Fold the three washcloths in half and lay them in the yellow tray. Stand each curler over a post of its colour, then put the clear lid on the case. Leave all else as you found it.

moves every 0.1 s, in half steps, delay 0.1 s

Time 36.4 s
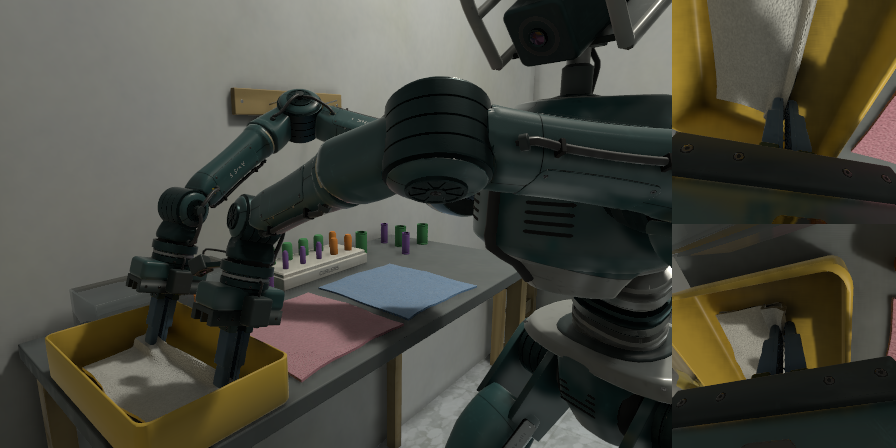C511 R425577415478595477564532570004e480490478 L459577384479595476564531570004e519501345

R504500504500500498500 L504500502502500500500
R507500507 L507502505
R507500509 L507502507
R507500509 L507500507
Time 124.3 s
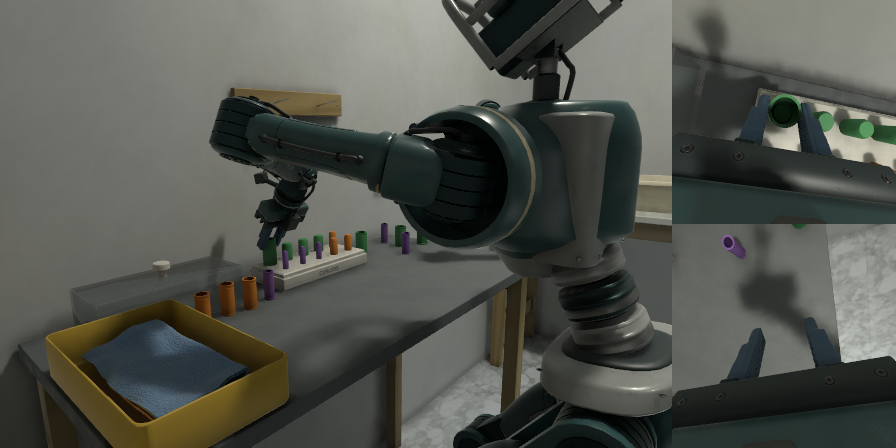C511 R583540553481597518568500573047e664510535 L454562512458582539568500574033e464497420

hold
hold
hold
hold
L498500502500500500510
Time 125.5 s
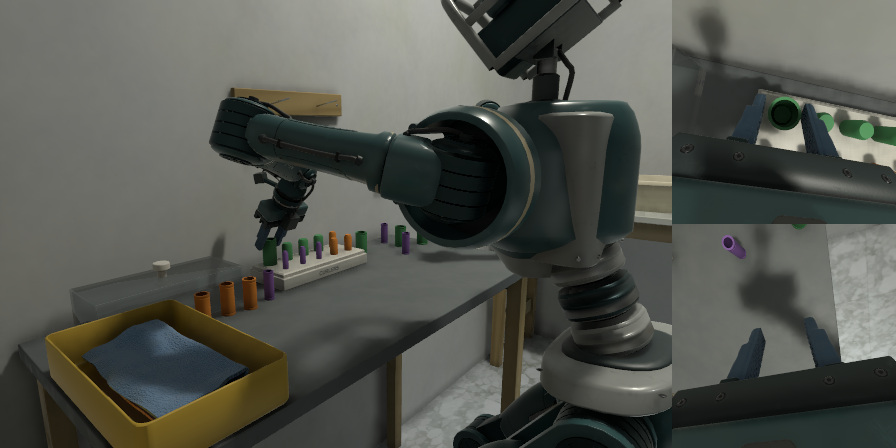C511 R583540553482597518568500573047e664510535 L454562512458582539568500574042e464497420

L502482498
L502478496500500500497
L503472492
L504470486
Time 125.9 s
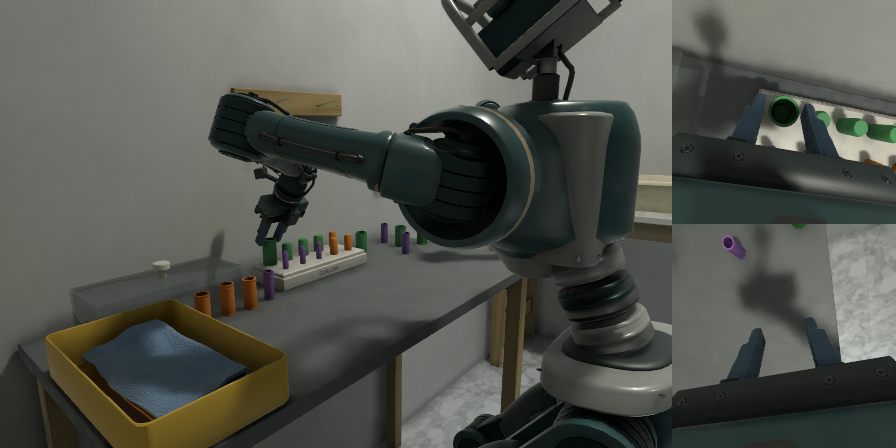C511 R583540553481597518568500573047e664510535 L455559512458582539568500574039e464496419

L505474478
L503482472
L502492466
L500498462
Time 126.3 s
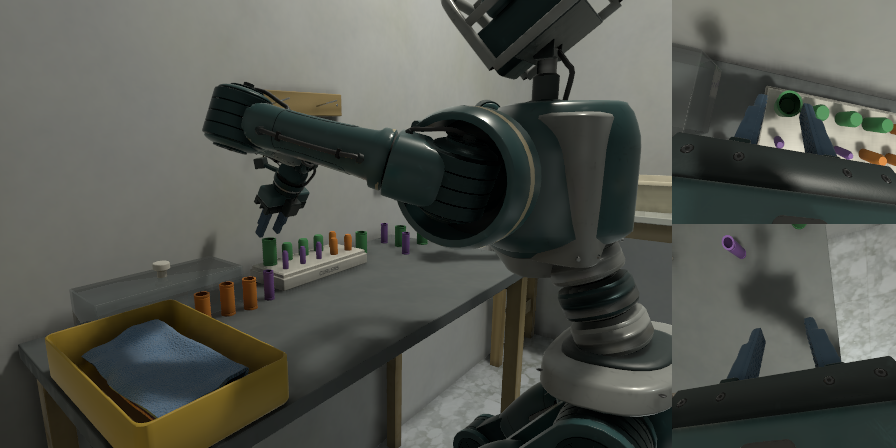C511 R583540553481597518568500573047e664510535 L456553506458582539568500574039e463492412

L499498458
L497498455
L497500455
L495500455e497494457
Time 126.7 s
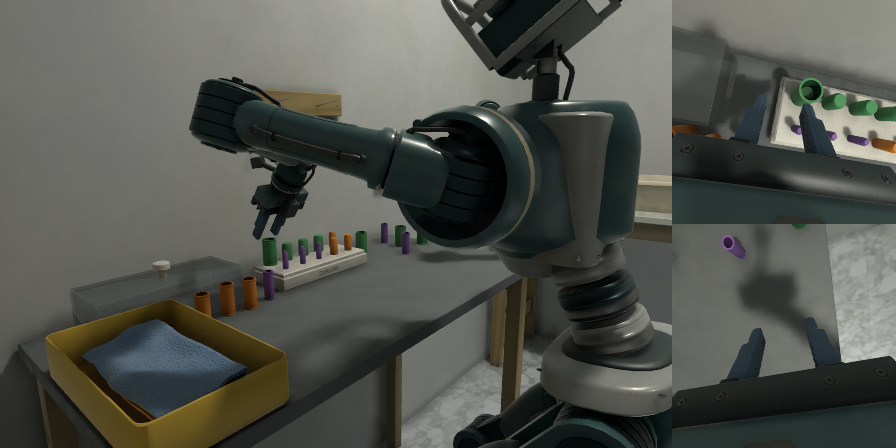C511 R583540553481597518568500573047e664510535 L455553497458582539568500574039e461492403

L495500455
L495500457
L495504459
L493508461
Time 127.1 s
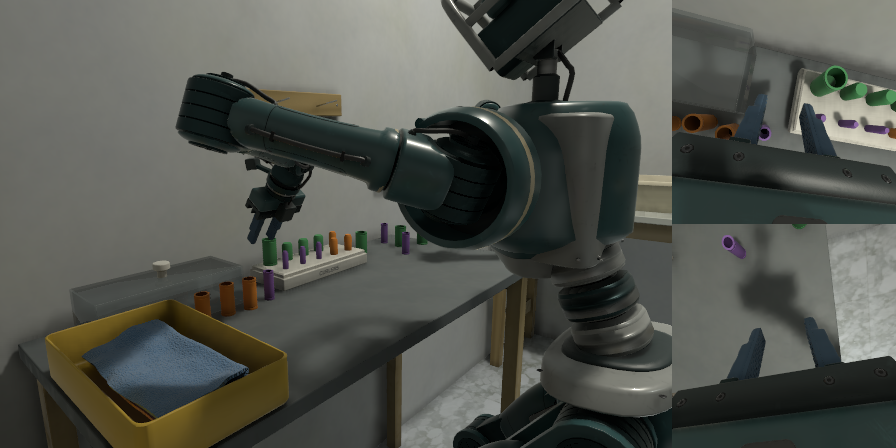C511 R583540553481597518568500573047e664510535 L454553487458582539568500574039e461492393

L493512461
L493516461
L493518461
L492518463
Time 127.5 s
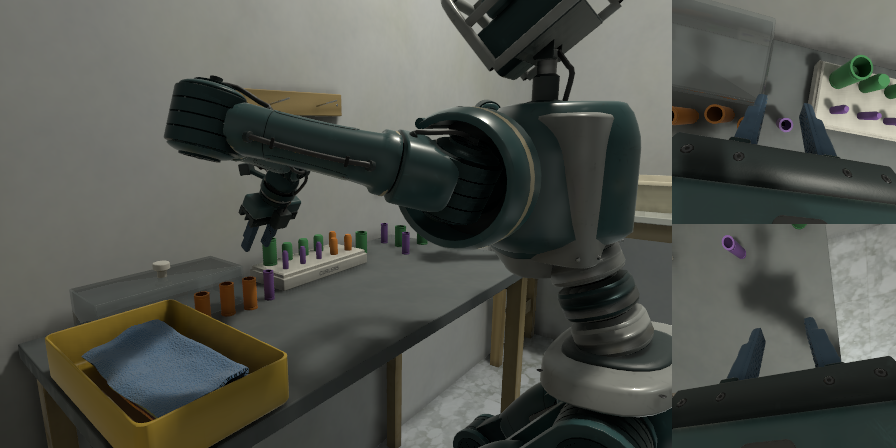C511 R583540553481597518568500573047e664510535 L452556478458582539568500574039e460495384

L494518467
L497518471
L499516476e503504478
L498514480
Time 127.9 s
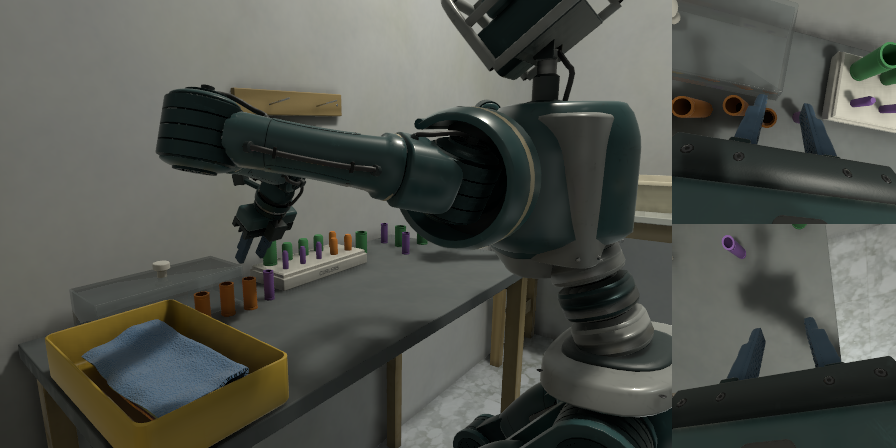C511 R583540553481597518568500573047e664510535 L451560471458582539568500574039e461498378

L498510486
L499510490
L501504494
hold
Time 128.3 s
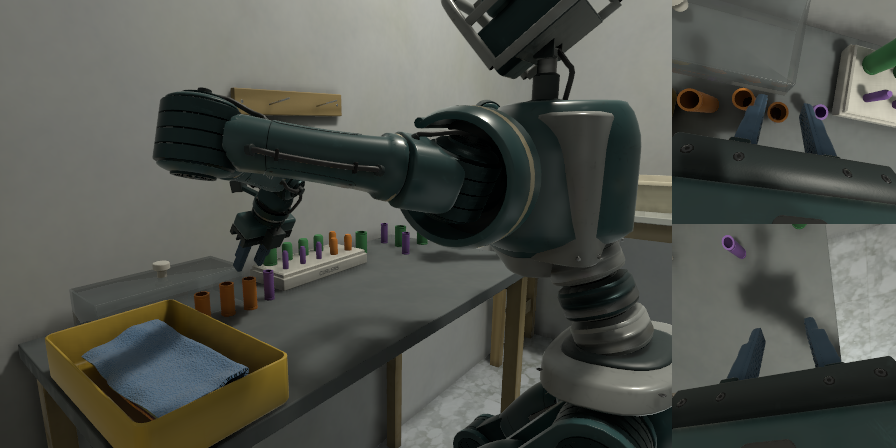C511 R583540553481597518568500573047e664510535 L451562469458582539568500574039e461499376

hold
hold
L500502502500498500496
L498506500
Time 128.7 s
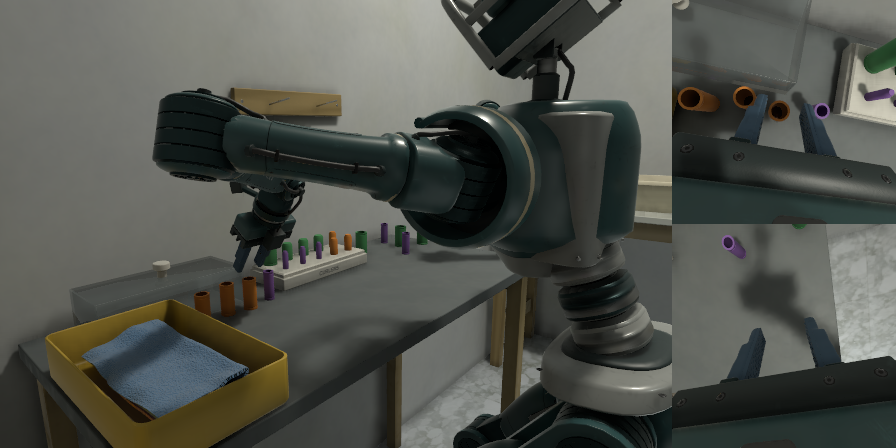C511 R583540553481597518568500573047e664510535 L451562468458582539568500574038e461499375

L498510500500500500500
L498516500
L500522500
L500526500
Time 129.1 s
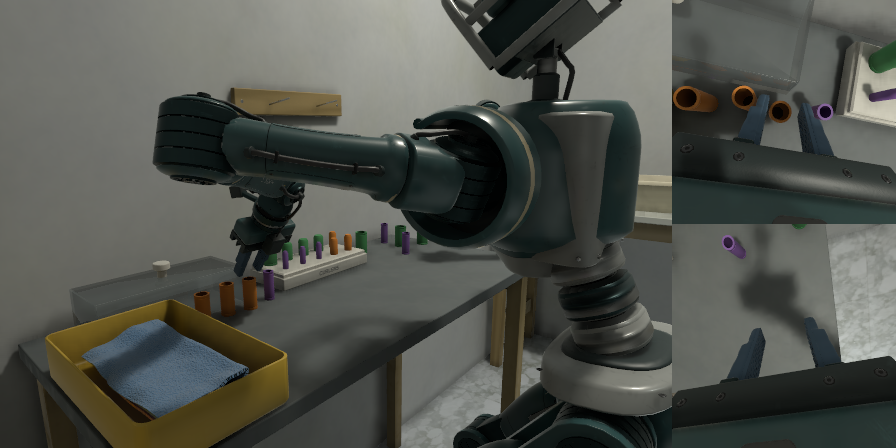C511 R583540553481597518568500573047e664510535 L451565468458582538567500574035e461500376

L498528500
L498528500
L500522500
L500516500
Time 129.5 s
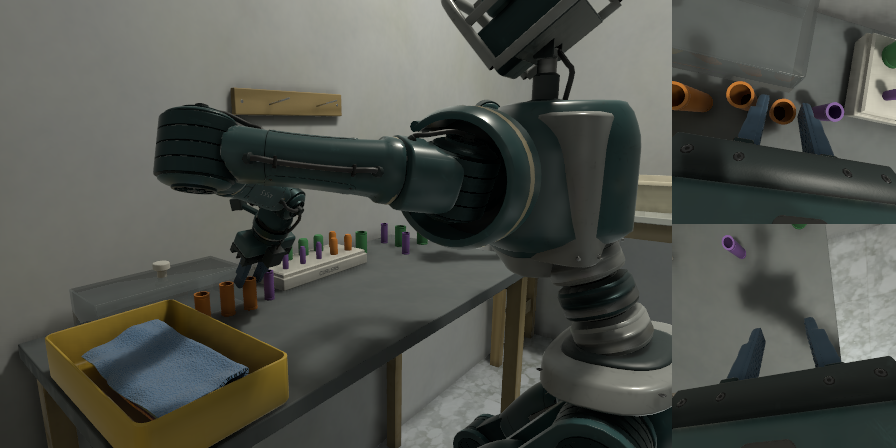C511 R583540553482597518568500573047e664510535 L450571468458582538567500574035e460503377

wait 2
L500500500
hold
L500500500500500500495
hold
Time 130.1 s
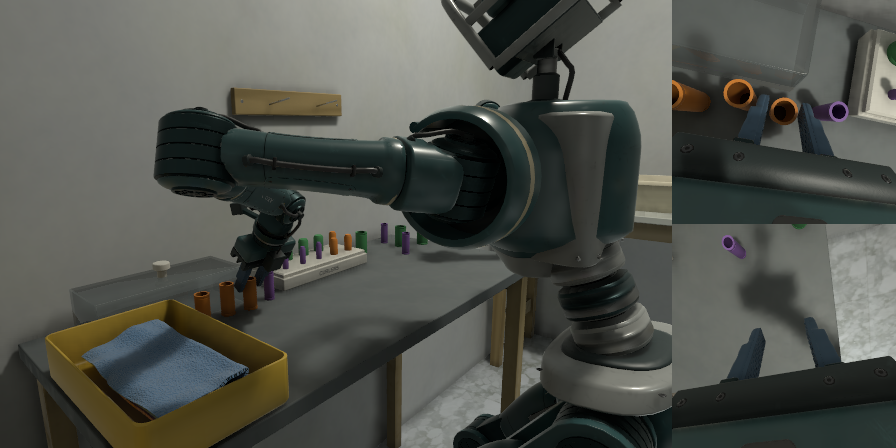C511 R583540553481597518568500573047e664510535 L450572468458582538567500574035e460503377

L500500500500500500495
hold
L500500500500500500495
hold
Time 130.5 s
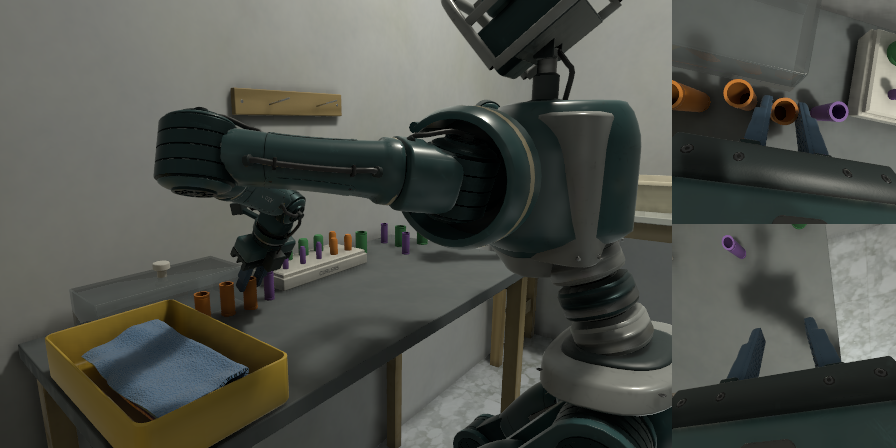C511 R583540553481597518568500573047e664510535 L450572468458582539567500574027e460503377

L500500500500500500495
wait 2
L500496500
L500492500
L500486500e502486498
L500484500
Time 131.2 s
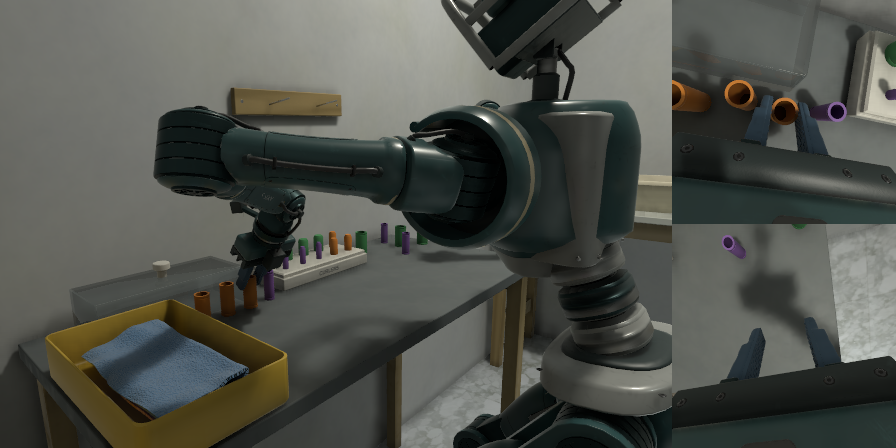C511 R583540553482597518568500573047e664510535 L450571468458582539567500574027e460503377

L500480500
L500476500
L500470500
L500468500
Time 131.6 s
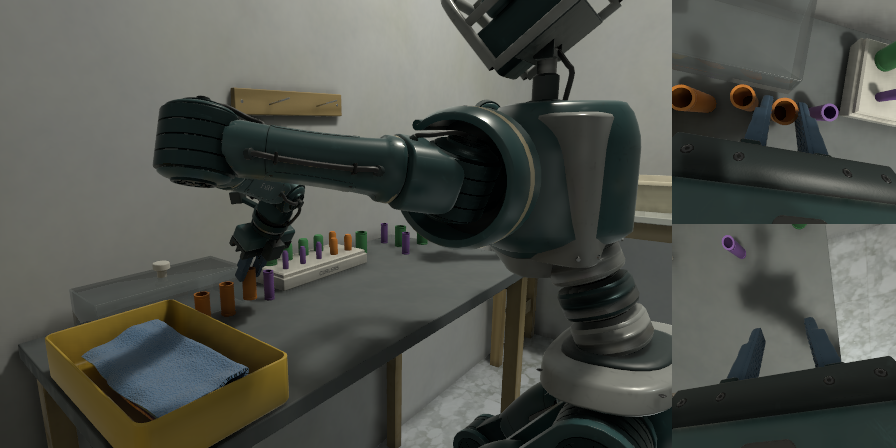C511 R583540553481597518568500573047e664510535 L450565468458582539567500574027e461500376

L500464502
L502460504
L503458506
L503458508
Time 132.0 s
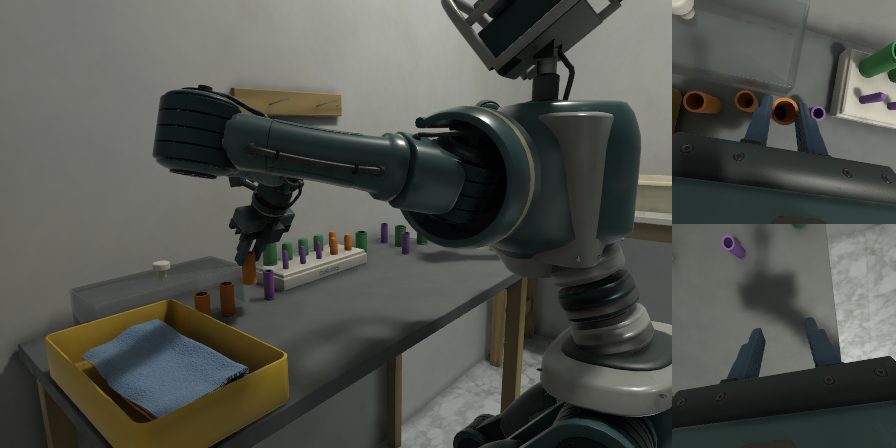C511 R583540553481597518568500573047e664510535 L451556469458582539567500574027e461497375

L508460517
L513464526e501472526
L514476534
L516492536
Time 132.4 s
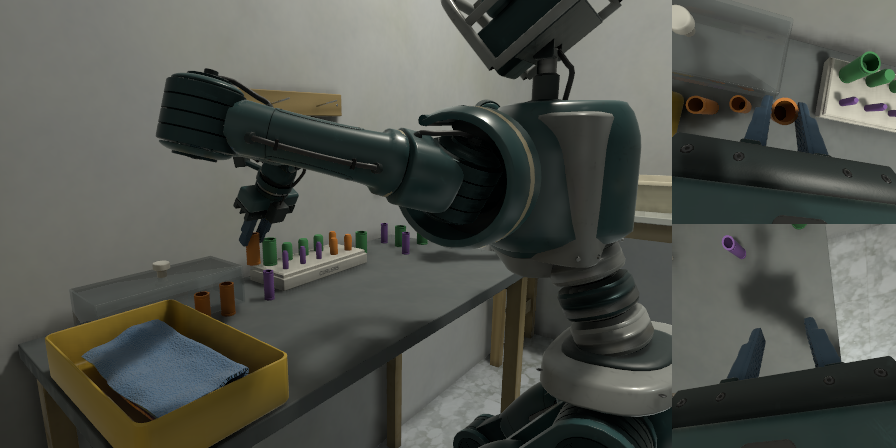C511 R583540553481597518568500573047e664510535 L453549474458582539567500574027e462492380

L518500538
L517500540
L519500541
L519500541
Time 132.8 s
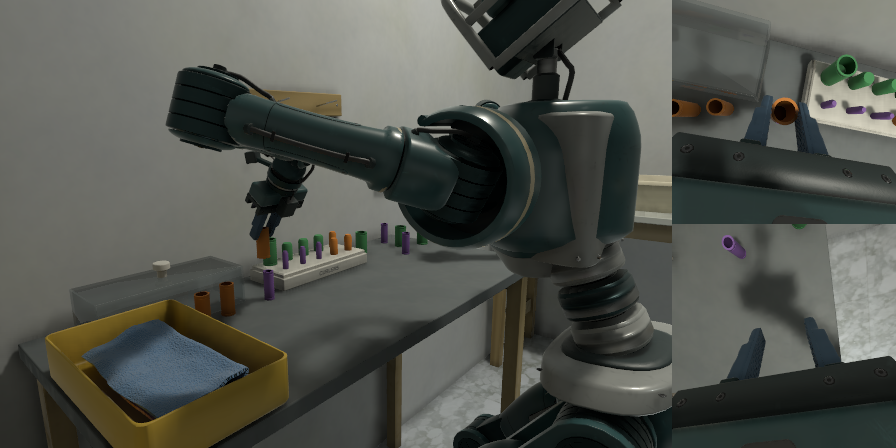C511 R583540553482597518568500573047e664510535 L457549483458582538567500574027e461490391

L521500543e504488549
L521500545e506488549
L521498545e506492549
L521500545e506496549
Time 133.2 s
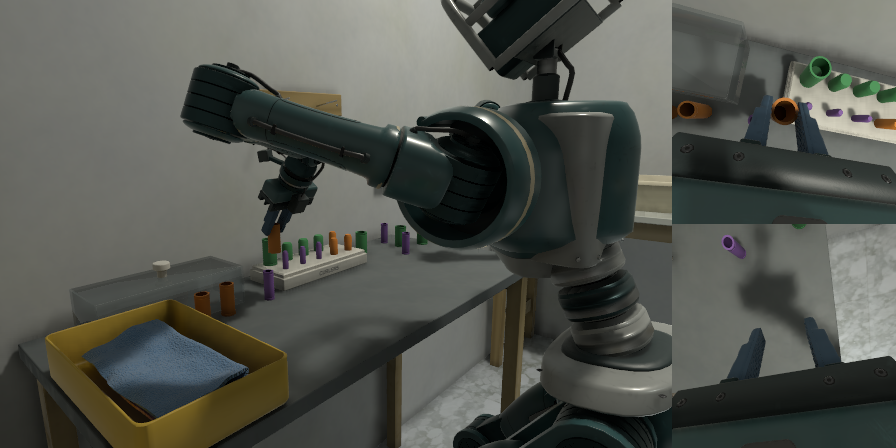C511 R583540553482597518568500573047e664510535 L462549491458582539567500574027e462489399

L523500547502500500500e510496552
L523500547
L523500547
L523500547
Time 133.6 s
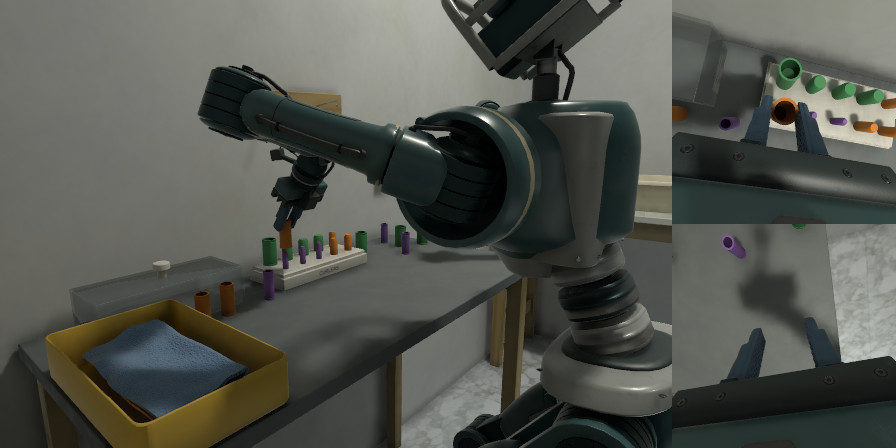C511 R583540553482597518568500573047e664510535 L467549503458582539567500574027e465488413

L523500547
L523498547
L522500549
L522500549
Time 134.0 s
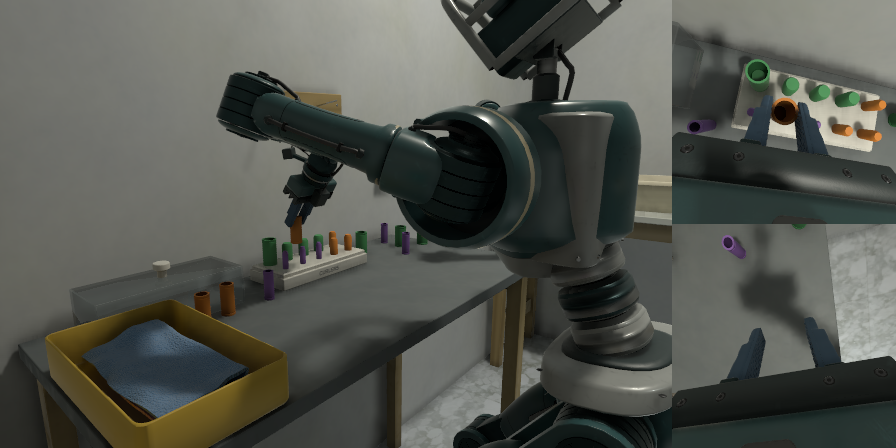C511 R583540553482597518568500573047e664510535 L472549512458582539567500574027e467488421

L522500549
L523500547e527498545
L523500547
L523498547
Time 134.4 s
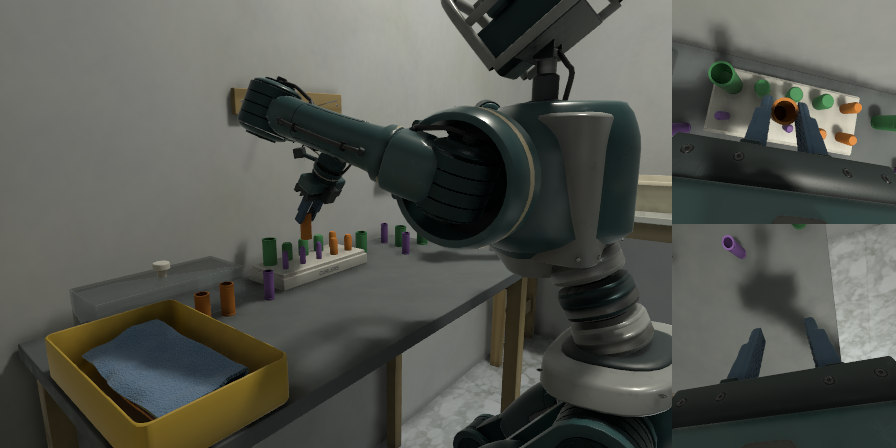C511 R583540553482597518568500573047e664510535 L477549524458582539567500574027e474489434

L523500547
L521500547
L521500545
L521498543
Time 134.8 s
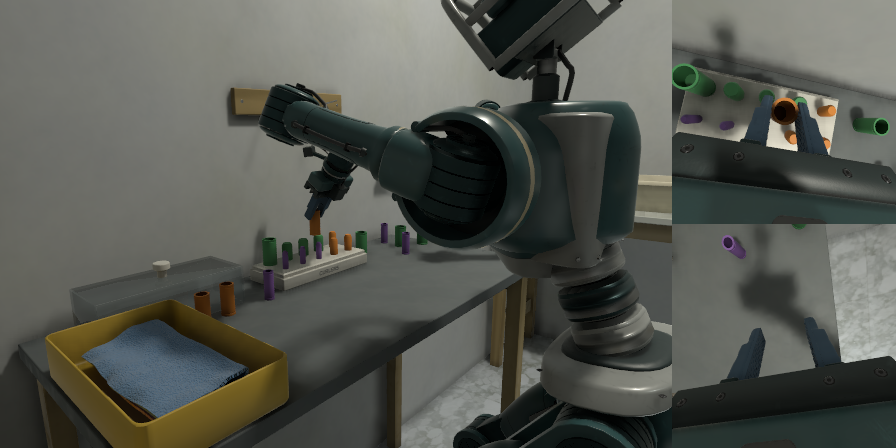C511 R583540553482597518568500573047e664510535 L482549533458582539567500574027e479491441

L521498543
L519500541
L516500536
L514500532
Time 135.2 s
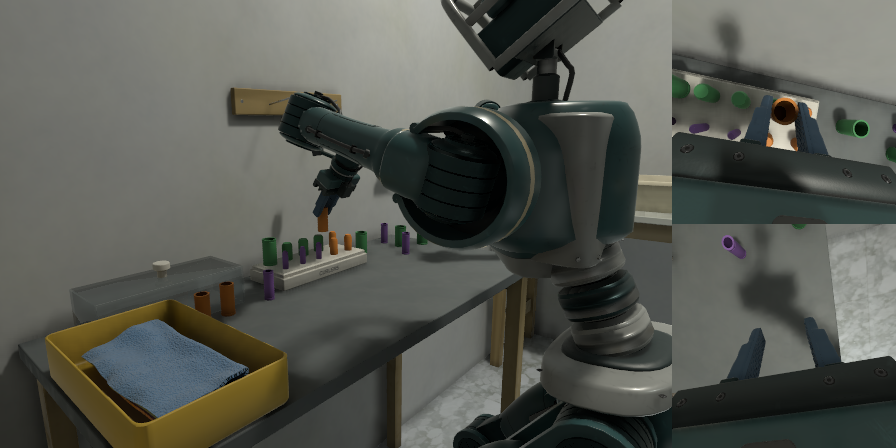C511 R583540553482597518568500573047e664510535 L487548543458582539567500574027e488494451

L513500528
L513500526
L512500521
L510504519
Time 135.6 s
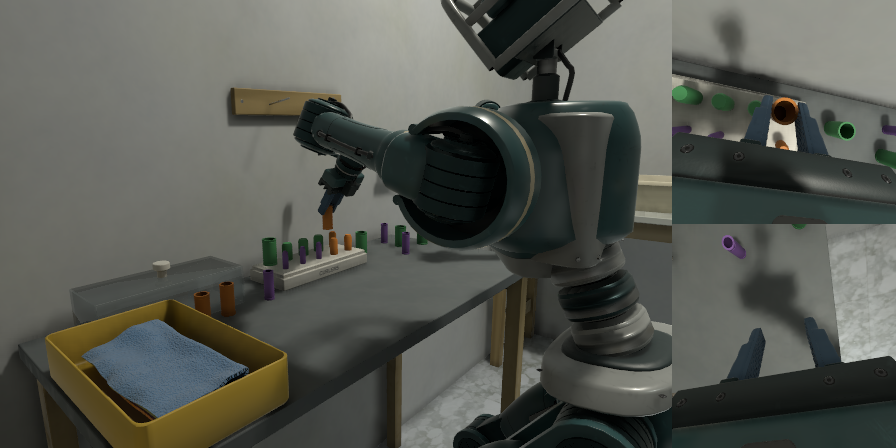C511 R583540553482597518568500573047e664510535 L489548549458582539567499574027e492496455

L506508515
L505512513
L503510508
L503508506
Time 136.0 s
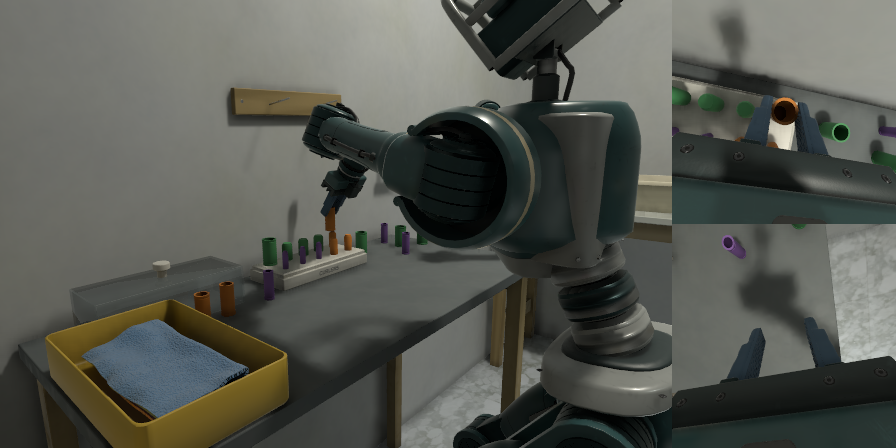C511 R583540553482597518568500573047e664510535 L491551552458582539567499574027e496498458

hold
L500502502
L500500500
hold
hold
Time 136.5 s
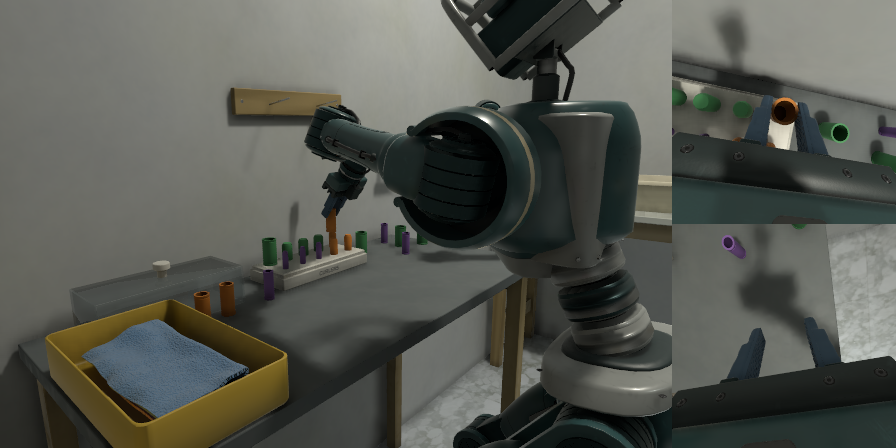C511 R583540553481597518568500573047e664510535 L491551552458582539567499574027e496499458

L500504498
L502506496498500500500
L502510496
L502512498
L500510500
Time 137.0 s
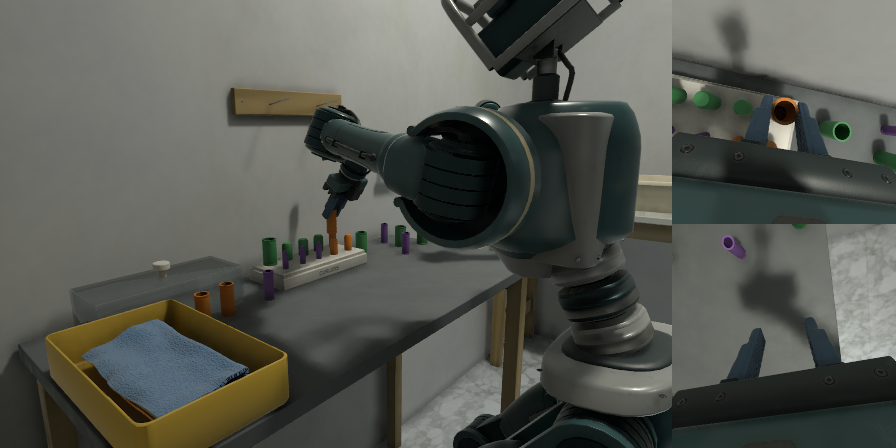C511 R583540553481597518568500573047e664510535 L491552552458582538567500574027e496499458

L500510500
L500510500
L500510500
L500510500
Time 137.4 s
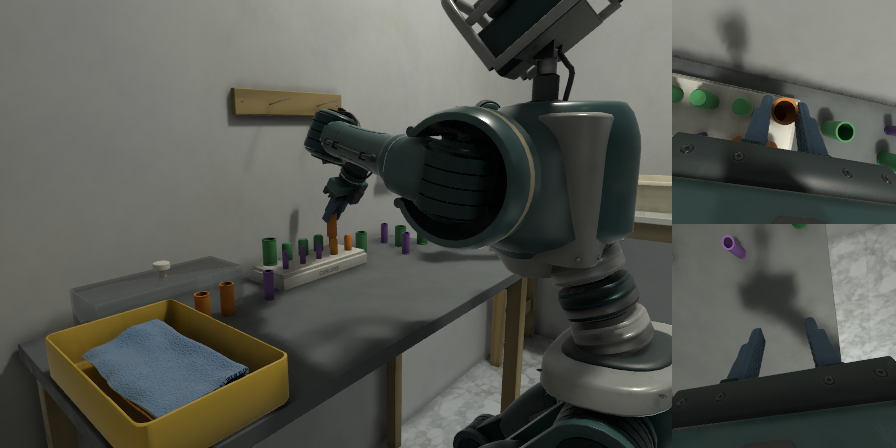C511 R583540553481597518568500573047e664510535 L491555552458582538567500574027e496500458

L500512500
L500512500
L500510500
L500508500
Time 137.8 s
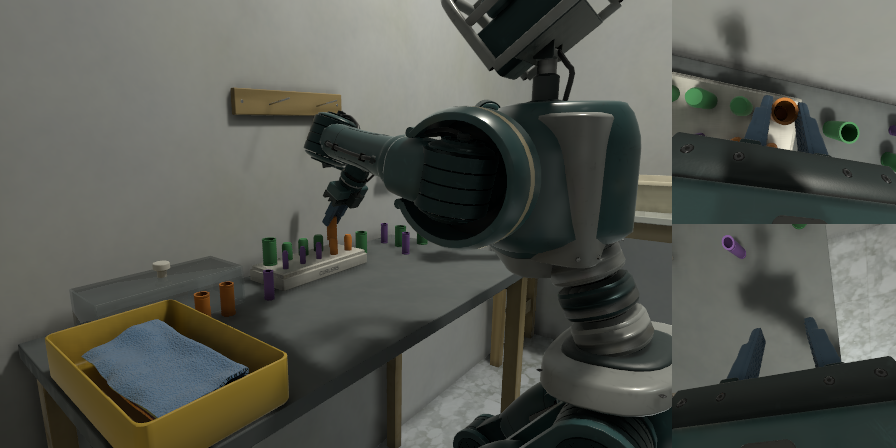C511 R583540553481597518568500573047e664510535 L491557552458582538567500574027e496501459

L500510500
L500510500
L500510500
L500510500
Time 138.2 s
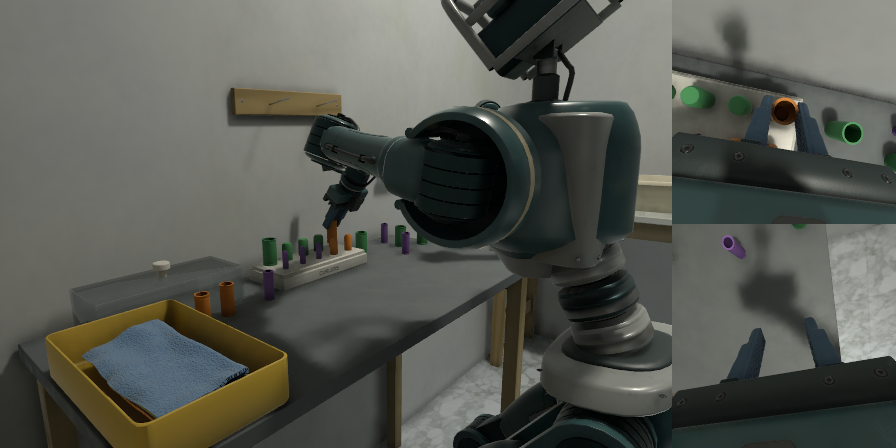C511 R583540553481597518568500573047e664510535 L491559552458582539567500574027e496503459

L500512500
L500510500
L500510500
L500510500
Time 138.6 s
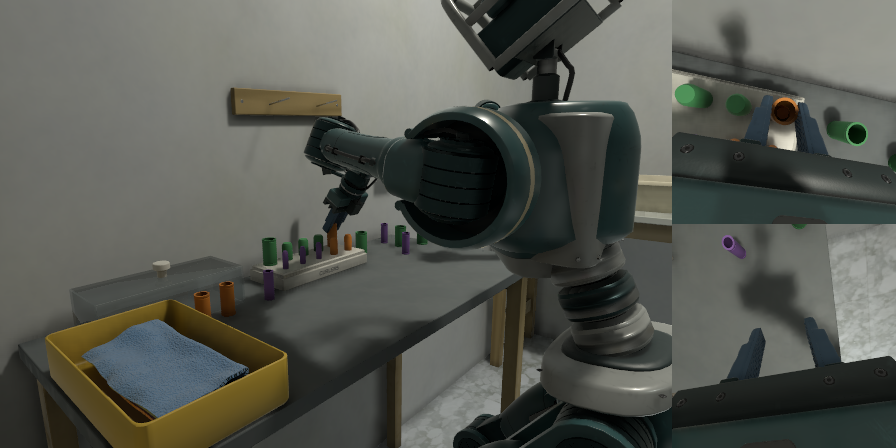C511 R583540553482597518568500573047e664510535 L491561552458582538567500574027e496504459

L500500500
hold
hold
hold
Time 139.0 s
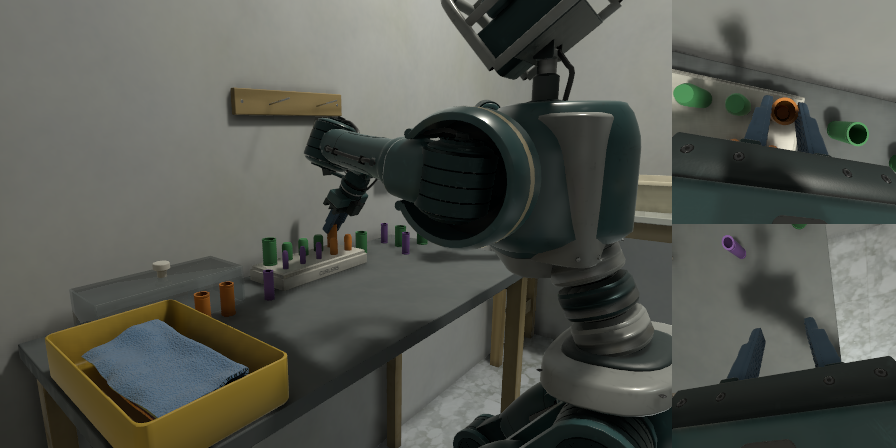C511 R583540553482597518568500573047e664510535 L491562552458582539567500574027e496504459

hold
hold
L500500500500500500510
L500500500500500500509
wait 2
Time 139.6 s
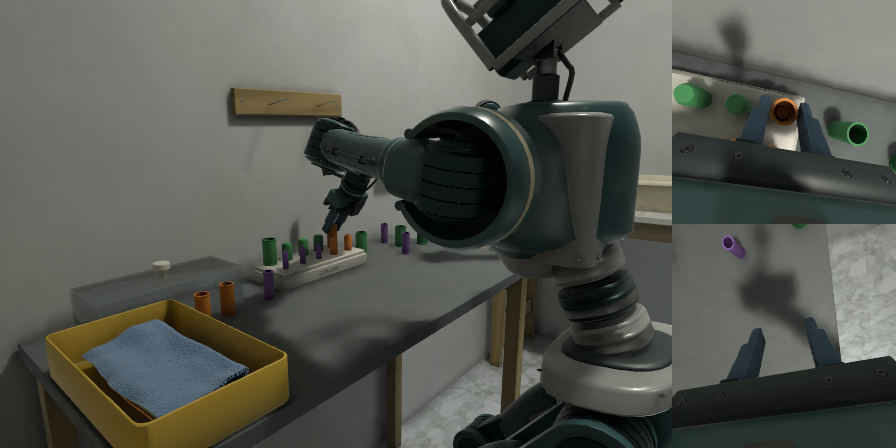C511 R583540553481597518568500573047e664510535 L491562552458582539567500574036e496504459

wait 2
L500494500
L502490498
L502486498
L502482498
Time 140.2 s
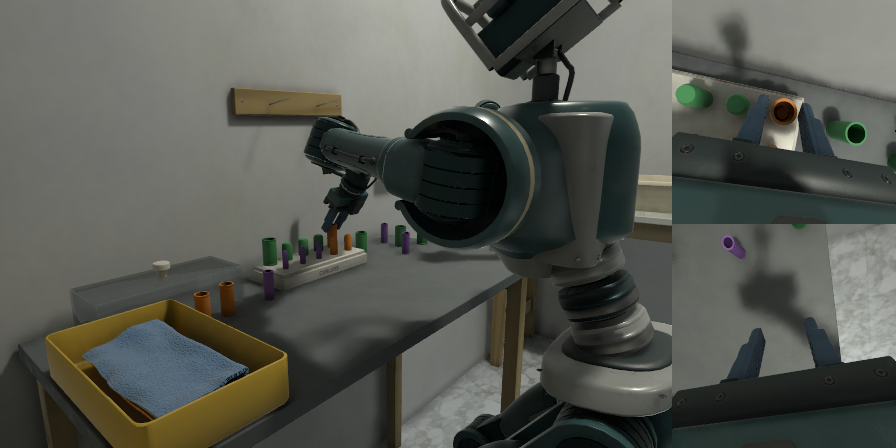C511 R583540553482597518568500573047e664510535 L492561552458582539567500574036e496503459

L502478496
L503474492
L498474484
L495476477
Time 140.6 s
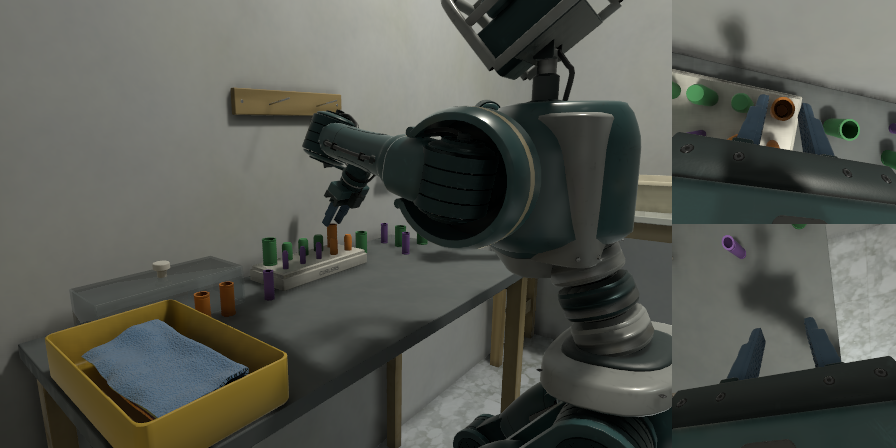C511 R583540553481597518568500573047e664510535 L492555550458582539567500574036e494499457

L491482471
L488490464
L483494458
L482496452
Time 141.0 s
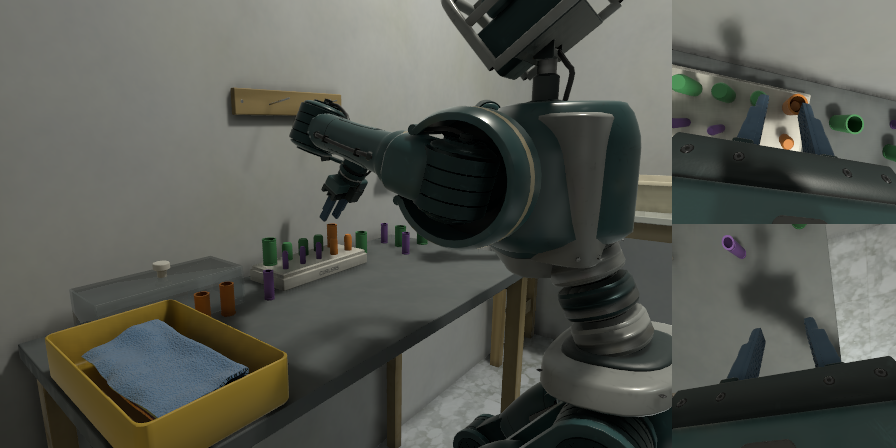C511 R583540553481597517568500573047e664510535 L490552544458582539567500574036e489496453

L480496449
L476496449
L476500449
L478502449
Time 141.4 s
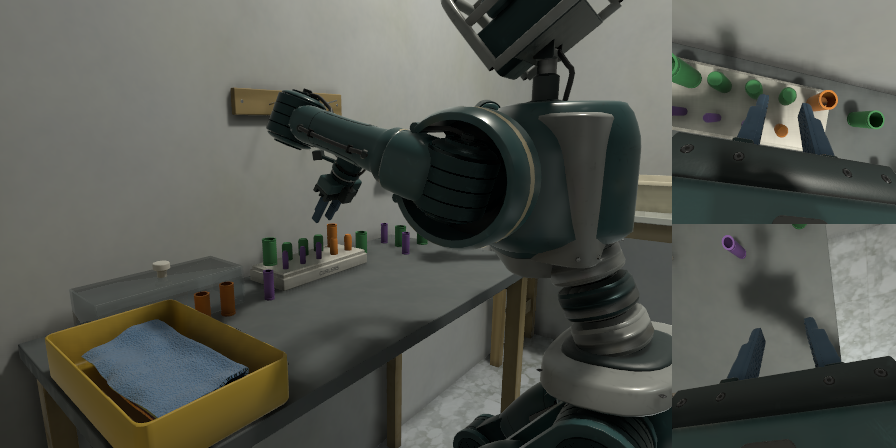C511 R583540553481597517568500573047e664510535 L485551532458582539567500574036e479492441

L478500451
L477500453
L477502453
L477502453e479488457
